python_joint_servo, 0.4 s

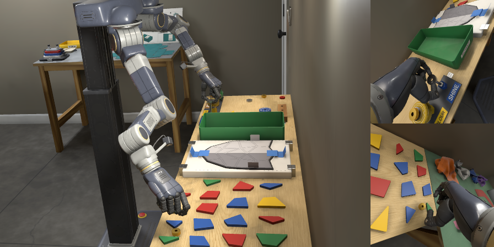R joints 55 45 43 58 2 -73 -59, 299 -718 73, 0 0 -100, 81 -58 0, 24, tips 16 20 106, 17 74 108, 6 44 74, -10 40 66, -22 39 60. L joints 72 72 -129 124 28 -38 45, 335 129 97, -5 -7 -100, -81 58 0, 14, tips 17 -26 106, 17 -67 108, 7 -44 64, -10 -43 57, -22 -42 51. Torso joints 649. Base. Camera 537 -1763 775, -16 91 -38, 99 14 -8
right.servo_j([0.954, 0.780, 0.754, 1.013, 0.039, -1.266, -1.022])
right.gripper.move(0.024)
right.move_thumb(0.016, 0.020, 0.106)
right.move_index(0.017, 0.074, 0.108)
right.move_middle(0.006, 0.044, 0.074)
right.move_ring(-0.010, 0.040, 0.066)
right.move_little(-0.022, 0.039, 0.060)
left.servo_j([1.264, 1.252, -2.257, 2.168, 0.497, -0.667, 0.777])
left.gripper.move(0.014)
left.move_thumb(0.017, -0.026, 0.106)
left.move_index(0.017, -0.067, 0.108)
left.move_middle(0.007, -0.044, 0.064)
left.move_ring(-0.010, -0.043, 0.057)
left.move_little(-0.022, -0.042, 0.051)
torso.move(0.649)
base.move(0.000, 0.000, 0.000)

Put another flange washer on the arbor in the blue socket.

right.move_thumb(0.016, 0.019, 0.107)
right.move_little(-0.021, 0.039, 0.060)
left.servo_j([1.271, 1.228, -2.278, 2.145, 0.471, -0.655, 0.772])
left.gripper.move(0.000)
left.move_thumb(0.017, -0.029, 0.105)
left.move_index(0.018, -0.062, 0.106)
left.move_ring(-0.010, -0.042, 0.057)
left.move_little(-0.021, -0.041, 0.052)
